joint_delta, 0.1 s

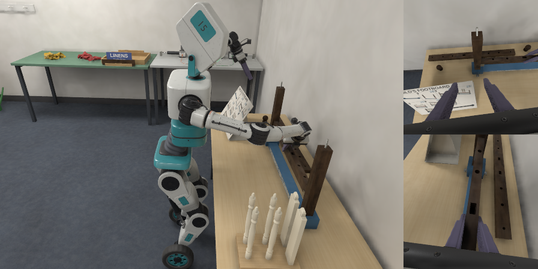R joints 80 19 -92 52 -62 63 -66, 601 -25 153, 0 58 -82, 100 -1 -1, 26. L joints 145 72 -100 123 -78 100 55, 399 323 474, 50 5 -86, 9 -100 0, 65. Torso joints 343. Base. Camera 93 -1308 958, 1 87 -49, 100 0 3

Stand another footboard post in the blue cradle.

R497499499498498496500474 L500501500501500500500500 B500500500
